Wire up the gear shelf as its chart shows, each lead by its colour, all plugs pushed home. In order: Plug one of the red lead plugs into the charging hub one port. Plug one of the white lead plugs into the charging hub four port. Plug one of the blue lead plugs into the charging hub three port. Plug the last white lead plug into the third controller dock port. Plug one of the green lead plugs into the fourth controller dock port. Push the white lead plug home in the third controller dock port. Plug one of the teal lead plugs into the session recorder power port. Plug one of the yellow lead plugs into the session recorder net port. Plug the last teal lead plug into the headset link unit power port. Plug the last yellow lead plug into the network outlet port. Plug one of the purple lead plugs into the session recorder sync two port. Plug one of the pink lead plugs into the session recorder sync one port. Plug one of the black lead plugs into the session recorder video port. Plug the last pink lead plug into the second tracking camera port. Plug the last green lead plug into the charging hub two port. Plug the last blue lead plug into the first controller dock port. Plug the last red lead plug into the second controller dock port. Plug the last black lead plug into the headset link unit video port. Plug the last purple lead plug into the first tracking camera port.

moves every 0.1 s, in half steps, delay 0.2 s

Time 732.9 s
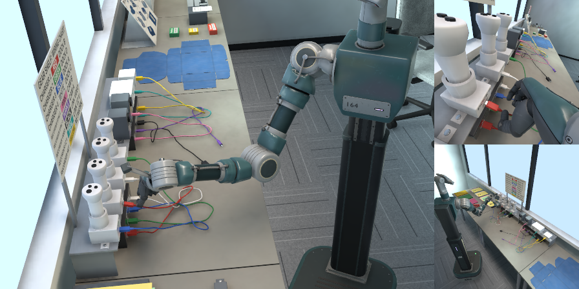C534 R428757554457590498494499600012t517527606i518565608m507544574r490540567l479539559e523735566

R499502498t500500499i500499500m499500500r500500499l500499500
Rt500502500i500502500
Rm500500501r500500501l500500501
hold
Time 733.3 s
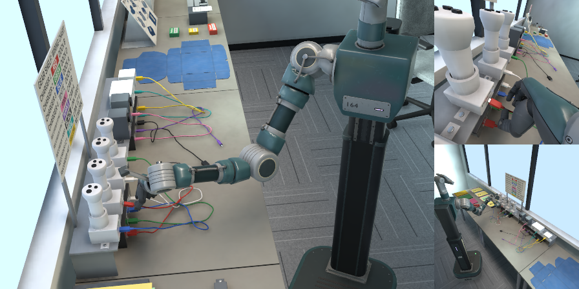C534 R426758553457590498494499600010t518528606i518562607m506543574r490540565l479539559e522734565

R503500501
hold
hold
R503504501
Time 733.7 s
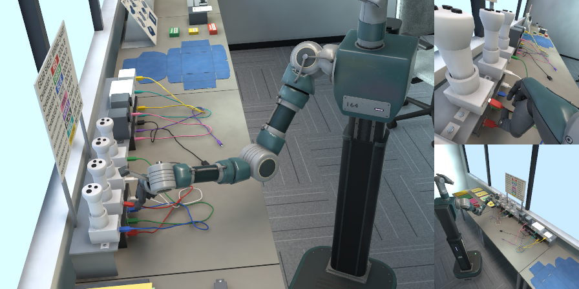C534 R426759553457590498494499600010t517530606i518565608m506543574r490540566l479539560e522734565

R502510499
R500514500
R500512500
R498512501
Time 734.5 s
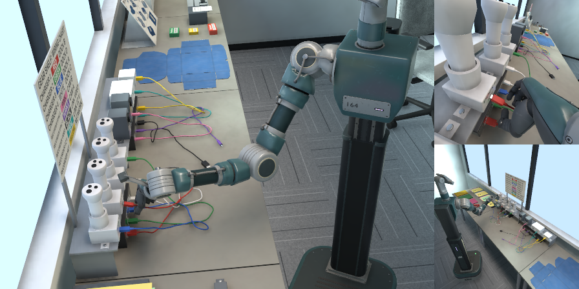C534 R425763552457590498494499600010t517530606i518565608m506543574r490540566l479539560e521734565

R503498501
R503498501
hold
Rt500503500i500497500
Rt500505500i500495500
R501496502
Ri501495500
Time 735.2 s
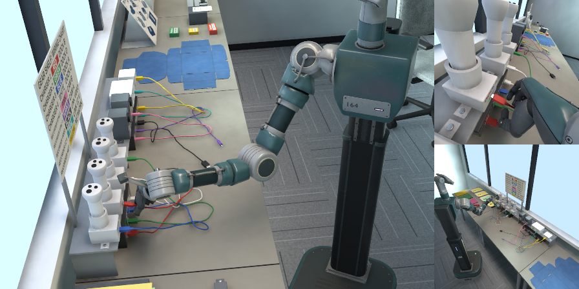C534 R425764552457590498494499600009t518530606i518565608m506543574r490540566l479539560e521734565

Ri501495500
Rt500501500i501495500
R503498501t500502500i500495500
Rt500503500i500495500
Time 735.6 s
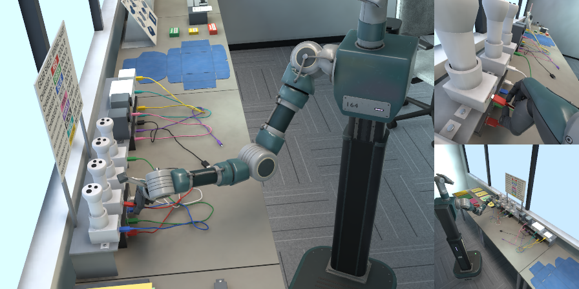C534 R425764552457590498494499600001t518535606i519558608m506543574r490540566l479539560e521734565

Rt500503500i499500500
Rt500500499i500499499
Rt501502498i501496497m500500499r500500499l500500499
Rt501504497i502493496m500500497r500500497l501500497
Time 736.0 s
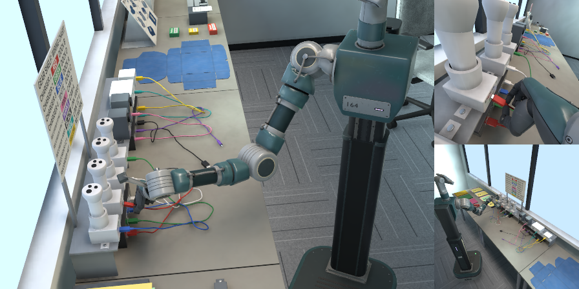C534 R425764552457590498494499600000t517536607i519555609m506543574r490540566l479539560e521734565

Rt501505497
Rt501506497i501494497m500500497r500500497
Rm500500497r500500497l501500497
Rt500505498m500500497r500500497
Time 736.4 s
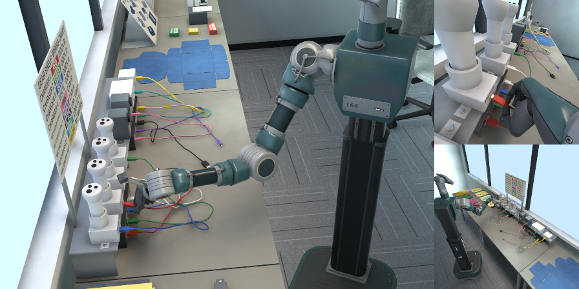C534 R425764552457590498494499600000t518536606i520554607m506544572r490540564l479539557e521734565

R500496500t500503499i500496498m500500497r500500497
Rt500502499i500497499m500500497r500500497l500500498
Rm500500497r500501498l500501499
R498498501t501503499i501496498m500501498
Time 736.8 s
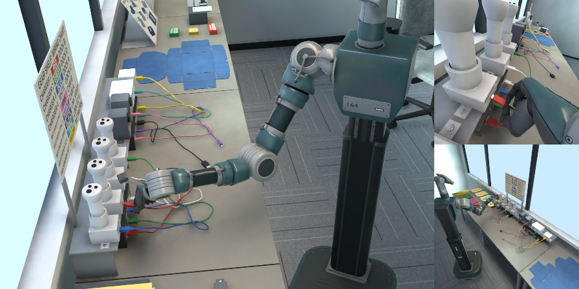C534 R425764552457590498494499600000t518537606i519554607m507544568r491540560l480539555e521734565

Rt501504498m500501498l500501499
R498496501t501505498i501495497m500501498r499501499
Ri501494497r499501498l500501498
Rt501506497m500500498
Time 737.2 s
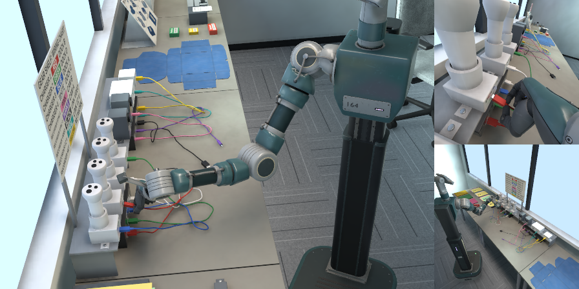C534 R425764552457590498494499600000t517536606i519554608m507544565r491541559l479540553e521733565

Rr500501498l500501499
Rt501507497i501492496r500501499
R501492502t501508496i502491495
R501488502r500501499
R501486502
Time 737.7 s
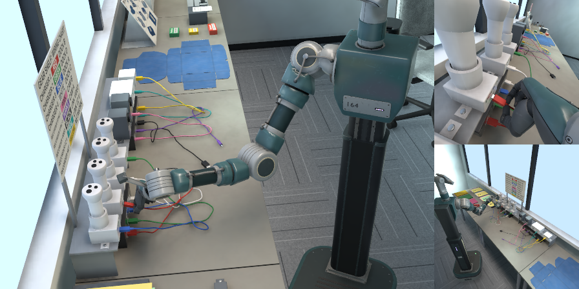C534 R425764552457590498494500600000t517537606i519553608m507545563r490542556l478542551e521733565

R500486500500498500500t501508496
R499486498
R498486497
R498486497
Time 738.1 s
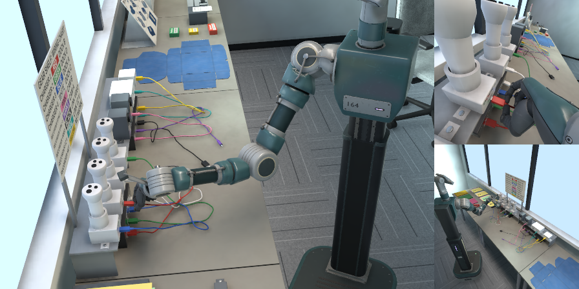C534 R425762553458590498494500600000t518537605i521553608m507545563r490543556l478542551e521734565

R496488498
R496490498
hold
hold
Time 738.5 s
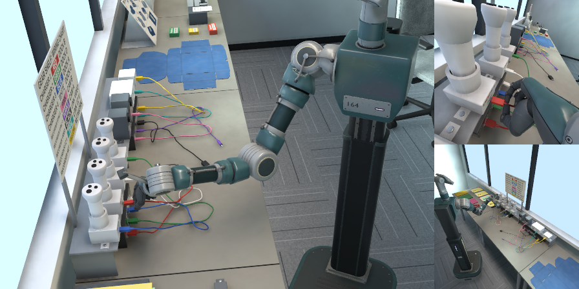C534 R426760553458591498494499600000t518538605i521554609m507545563r490543556l478542551e521733565

hold
R495494496t501510495i500488492
R494494494t501511494i500487491
R494494494
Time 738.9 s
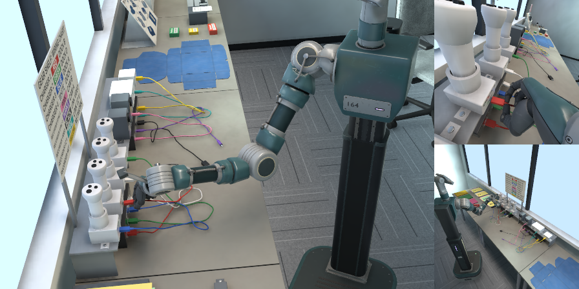C534 R426760553458591498494499600000t518538605i521554609m507545563r490543556l478542551e521733565

R493494497
R492494496
R491494497
hold
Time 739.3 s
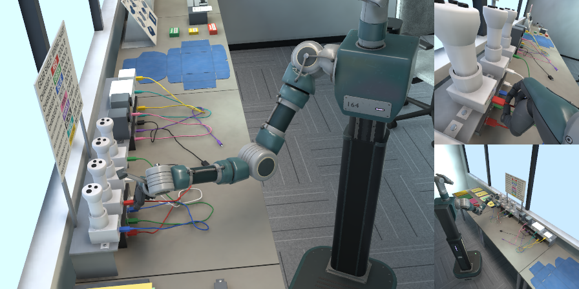C534 R425760552458591498494499600000t517539605i519554608m507545563r490543556l478542551e520733564

hold
hold
R487496499t502513494i503485490
R484496498t502513493
R482496498i503484490
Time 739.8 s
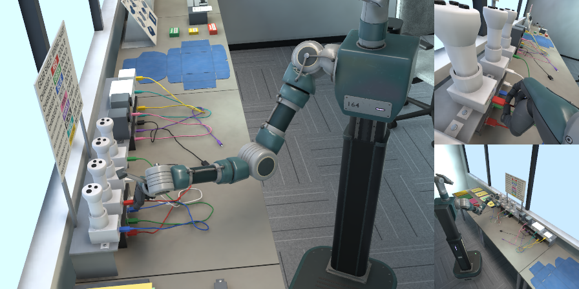C534 R425760551458591498494499600000t517539604i519554608m507545563r490543556l478542551e520732564

R479498497
R480498499
R479496497
hold
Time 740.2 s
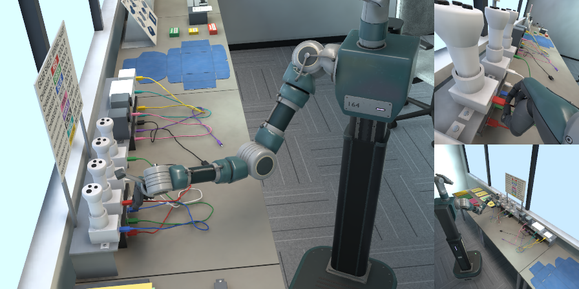C534 R424760552458591498494499600000t516539604i519554608m507545563r490543556l478542551e519731564

R479494497499498503500
hold
hold
R492496498500500500500t503511494i503487491m500500501r500500501
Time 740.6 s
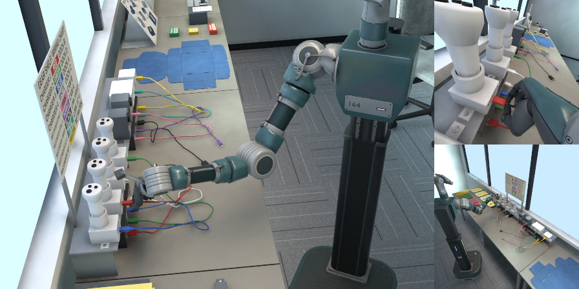C534 R424760552457590498494499600000t516539604i519554608m507545563r490543556l478542551e519731564

R503498501t502502500i501497496m500499505r500500503l501499503
R506498501t501492502i499509499m500499506r500498508l501497505
R507496500t500487502i498513500m500499509r500499506l500498504
R518480502t500486502i498513500
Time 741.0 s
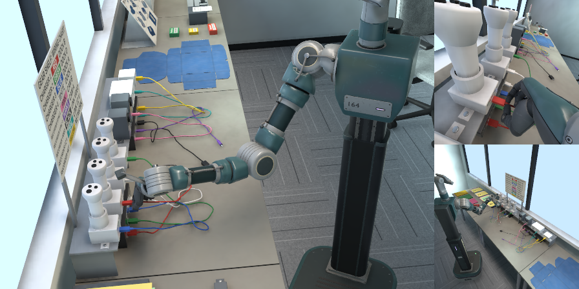C534 R424760552457590498494499600000t517539604i519554608m507544564r490542557l479541552e520732564

R537468504t501491501m500500505r500500502l500500502
R561464505t501498500i500502500r500500502
R577470504
R578486505t500501500r500500502l500500502e546532515
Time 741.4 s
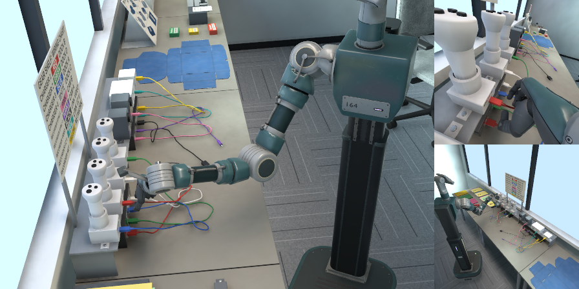C534 R427757552457590498494499600015t517525606i517568608m507543573r490541563l478539556e522734564

R571500505i500499500
R558504507r500499501
R545502503
R526500502
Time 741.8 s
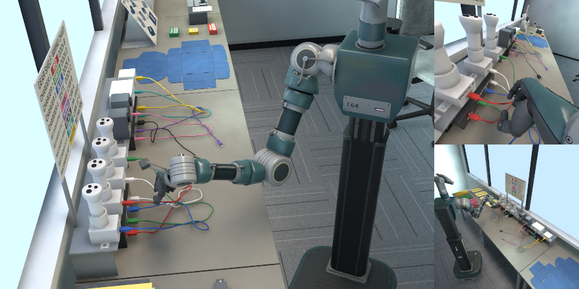C534 R443753553457590498494500600015t518526606i517568608m507543574r490541565l478539559e533741567

R510500501500498500500
hold
R501498502500500500500
hold
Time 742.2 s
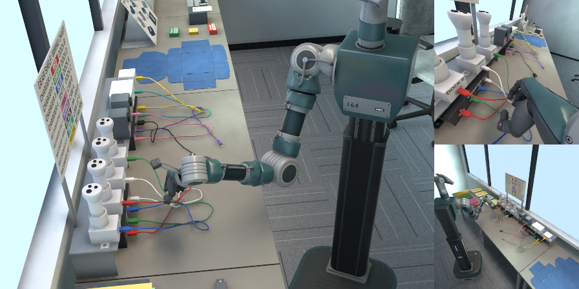C534 R449754553457590498493500600014t517526606i517567608m507543574r490540566l478539559e537743568

Rt500498504i499504506
Rt500488514i497515515
Rt500474517i498529516
Rt500467512i499532509
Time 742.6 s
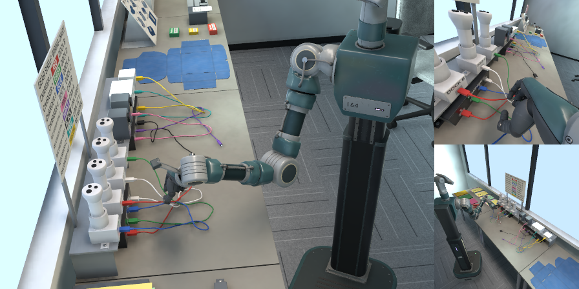C534 R449754553457590498493500600015t517526607i517568609m507543574r490540566l478539559e537743568

Rt499475504
Rt498487499i501509498
Rt498495499
hold
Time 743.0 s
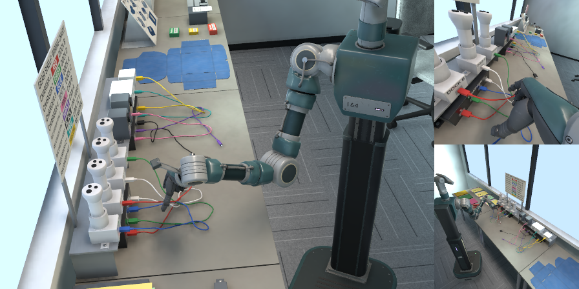C534 R449754553457590498493500600065t517493624i515604624m507543574r490540566l478539559e537743568

hold
R534500501
R564500503
R573498504
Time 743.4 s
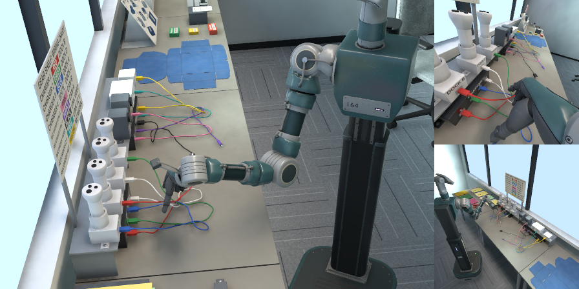C534 R449754553457590498493500600069t515488623i515602625m507543574r490540566l478539559e537743568

R564498505
R557500505e527516523
R551500504e517514529
R532498505e508508519
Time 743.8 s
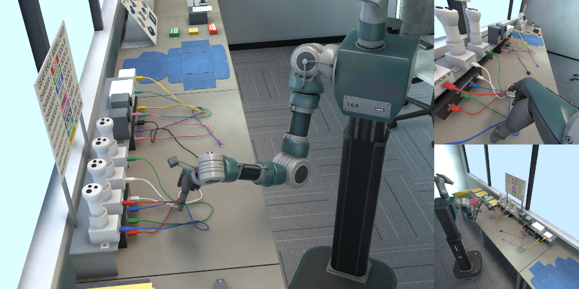C534 R462754554457590497493500600069t515488623i515601625m507543574r490540566l478539559e548747570

hold
hold
hold
hold
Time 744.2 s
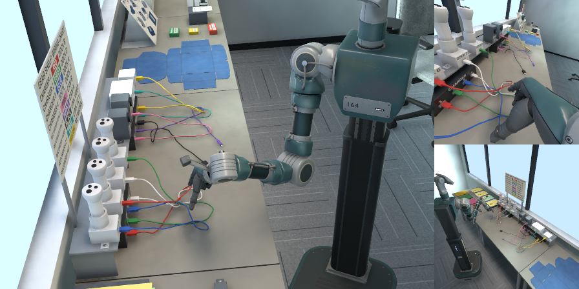C534 R469754555457590497493500600069t515488623i515601625m507543574r490540566l478539559e550749574

hold
R503500501
R501504497499496498500
R500508493498490494500
R498512489496484493500
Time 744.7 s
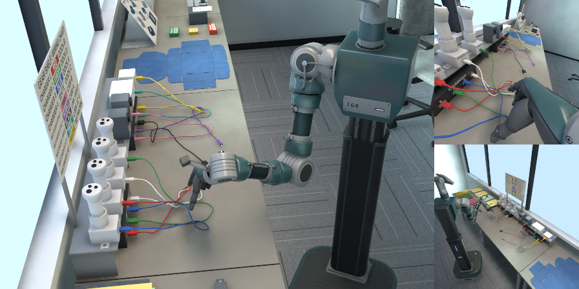C534 R469754555458591497493500600069t515488623i515601625m507543574r490540566l478539559e550749574

R497518485494478492500
R497522481493472490500e498506518
R496524476492466488500e495506525
R498526472489460488500e498506526
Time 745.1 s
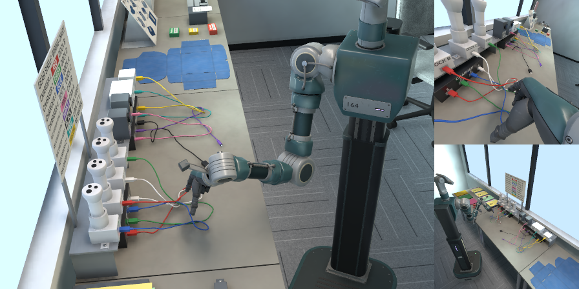C534 R468758551464593489480504598069t515488623i515601625m507543574r490540566l478539559e551749575

R501528466488456489500e501506523
R505530461487452487500e501508526
R507528457485448488500e498508530
R513524455482446491500e501508533
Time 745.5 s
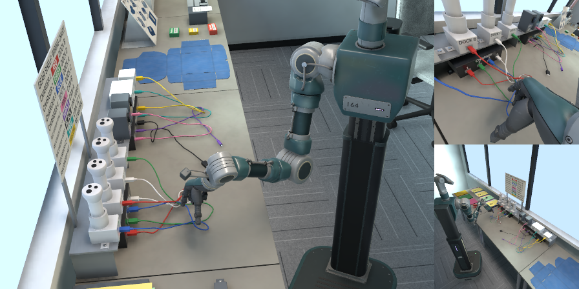C534 R468764544478594473452514587069t515488623i515601625m507543574r490540566l478539559e550751580

R518520452478444493500e502506535
R524516450477440494500e500506536
R530508448475438495500e499506539
R535502452472440497500e501504540
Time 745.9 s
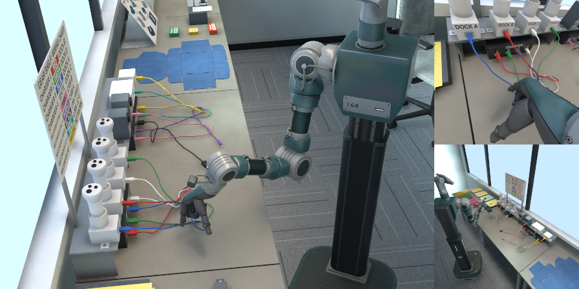C534 R472769533500590456424528558069t515488623i515601625m507543574r490540566l478539559e551752587

R539500462470444498500e503504544
R539498479469450497500e504504545
R533500502468456492500e507502546
R523502528469466489500e508500548
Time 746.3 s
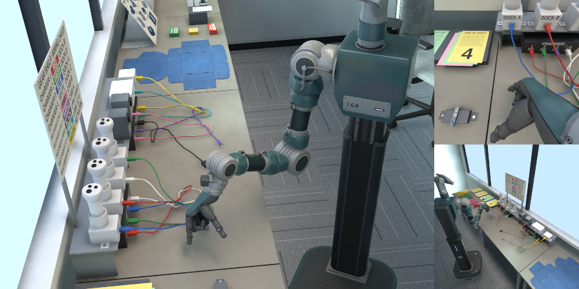C534 R480770523524579444409538514069t515488623i515601625m507543574r490540566l478539559e551753595

R514504550469474487500e512500550
R508498567468480488500e513500549
R503490577467484491500e514498550
R498486590467486498500e516494557
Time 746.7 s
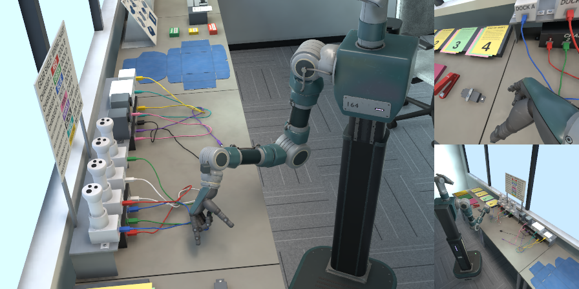C534 R485770530544563436412545483069t515488623i515601625m507543574r490540566l478539559e553753605

R492488614470488506500e516488571
R487498646481492515500e521480592
R484510667497492524500e521472606
R486514670507492529500e519462608
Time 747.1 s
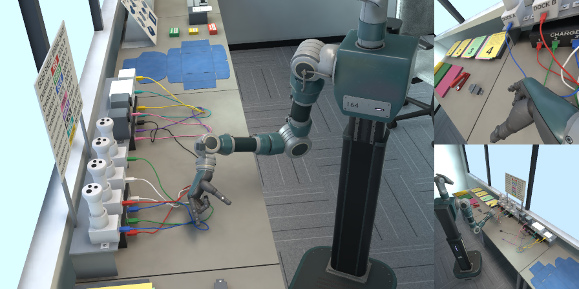C534 R483767551551548428414539466069t515488623i515601625m507543574r490540566l478539559e556752618

R487508660514492532500e516454603
R489498649517492529500e515450594
R488488638517492529500e511448584
R488478626517492529500e508446577
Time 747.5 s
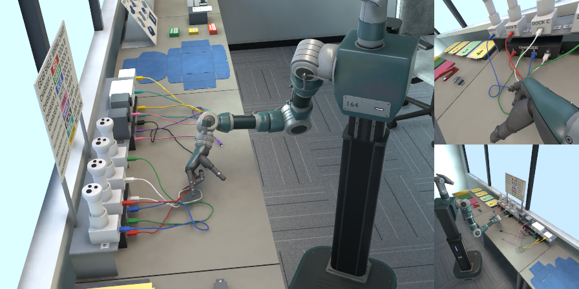C534 R479770588542562434410522463069t515488623i515601625m507543574r490540566l478539559e561744641

R487470614518492527500e504446567
R488468602517490525500e503448558
R493470591516490521500e502452549
R497472582517490518500e502456542
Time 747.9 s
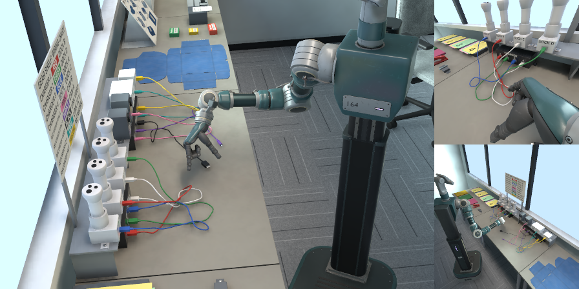C534 R476765615531578445409508459069t515488623i515601625m507543574r490540566l478539559e564733657

R502474571514488514500e502460535
R506480559513488513500e500464529
R506484549511490509500e500472522
R504486535509492506500e498480516
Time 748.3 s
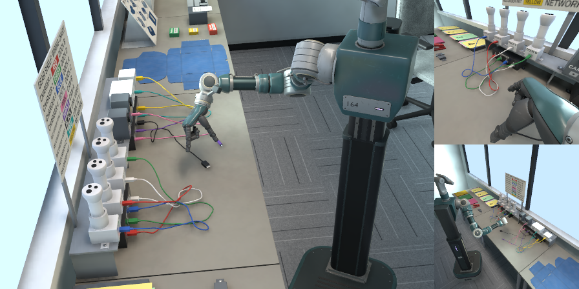C534 R475760633525587457412501452069t515488623i515601625m507543574r490540566l478539559e565723667

R504492521505494504500e497486509
R504496509504498502500
hold
hold
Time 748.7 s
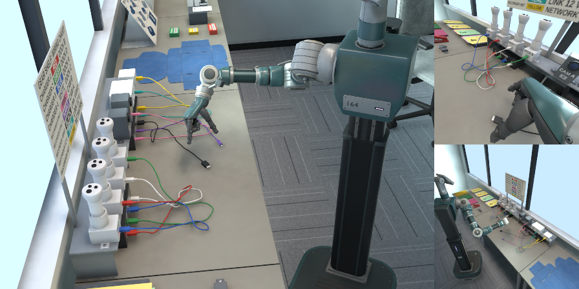C534 R476758640523590463415500447069t515488623i515601625m507543574r490540566l478539559e565718670

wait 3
R499500496
hold
R501500494
hold
hold
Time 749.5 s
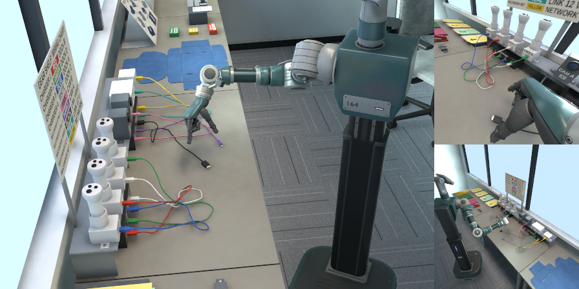C534 R476758640523590463415500447069t515488623i515601625m507543574r490540566l478539559e566718671

R501502497i499500500
R500510500t500505501i500495500e493512493
R499518503499500498500t500511501i500489500e491520487
R499522503t499512501i500489500e491524482
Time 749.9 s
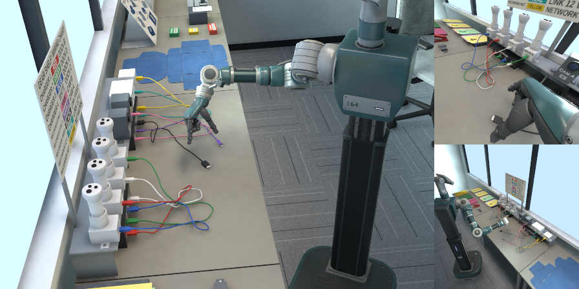C534 R476758640523590463415500447069t515488623i515601625m507543574r490540566l478539559e566718670

R499522503t500513500i500489500e491522482
R501524502t500512500i500488500
R499524503499500498500t500512500i500489500
R499524503t500512500i500489500
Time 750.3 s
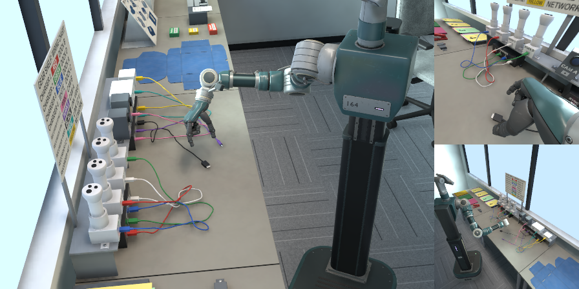C534 R476762641523590463415500447050t515501625i515589625m507543574r490540566l478539559e565723667

R498522504t500511500
R499522503500500500500t500509500i500495500
R498522501t500500499i500496500
R500522500t500508498i501486497m500500498r500500498l501500499
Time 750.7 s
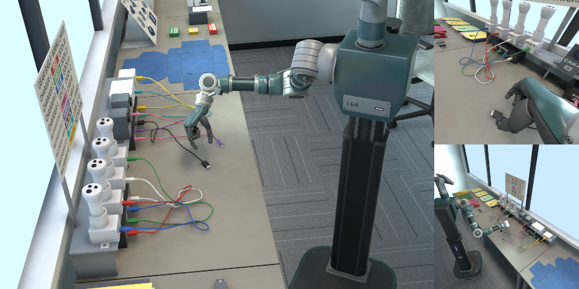C534 R475768642524589462415501447028t515516625i515575626m507543574r490540566l478539559e564724666

R500524500500500500500t500502500i500498500m499500500r499500500l501500501
R502522499t500503500r500500501
R501520497t500503500i500499500m500500501r500500501l500500501
R502524499t500501500i500502500m500500501
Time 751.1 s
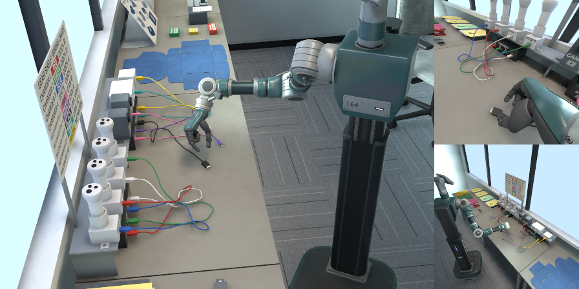C534 R475773643524589462415501447017t515523623i516565624m507543573r490540565l479539559e563726664

R502526499
R501520497t500499501
R501510497
hold
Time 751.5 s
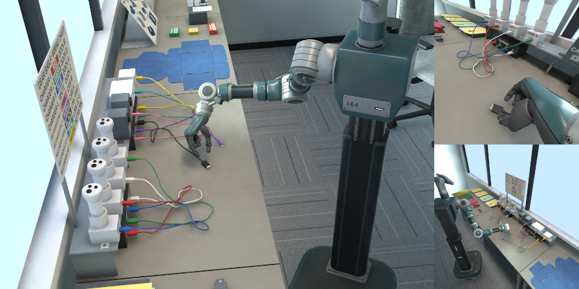C534 R475778643524589462415501447018t515524624i516569625m506543574r490540566l479539560e562727663

hold
hold
R500510493
R501522487
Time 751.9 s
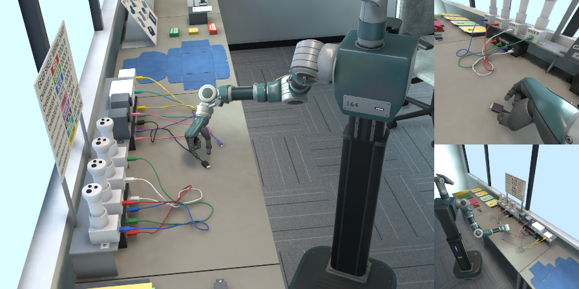C534 R475780643524589462415501447019t515523625i516570625m506543574r490540566l479539560e562728663

R503530486
R507530488
R504524492
R504518495
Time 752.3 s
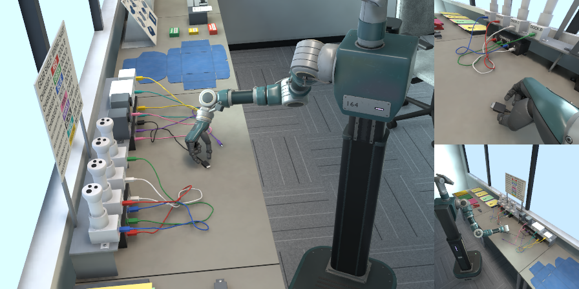C534 R475784641524589461415501447019t515523625i516570625m506543574r490540566l479539560e562730661

hold
R502508496
hold
Rt498500500
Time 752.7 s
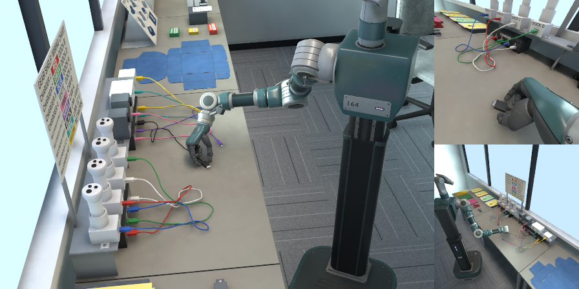C534 R476787641524589462415501447019t516523624i516570625m506543574r490540566l479539560e562731660

Rt498503500i499499500
R502504496t498505500i499497500
R501502497
Rt499506500i500496500
Rt499506499i500495500
Rt498506499
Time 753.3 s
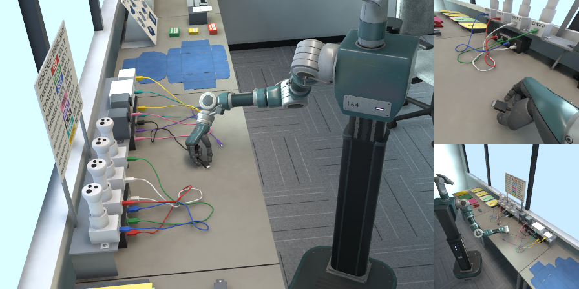C534 R475787641525589462415501447017t516524625i515569625m506543574r490540566l479539560e561730660

Rt498506499i500495500
Rt499504500i500495500
R503500498i500495500
R504492499t499500500i500497499
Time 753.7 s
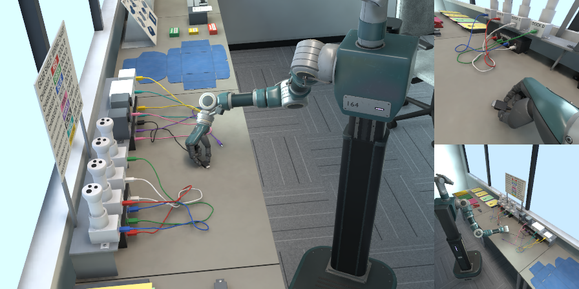C534 R475787641524589462415500447010t516529624i515565626m506543574r490540566l479539560e561731660

R504478499t500507498i501491497m500500499r500500499l500500499
R502450499t501514495i502486495m500500497r500500497l500500497
R501432497t501511497i501491498l501500497
R501446497t501508498i501494498m500500497r500500497
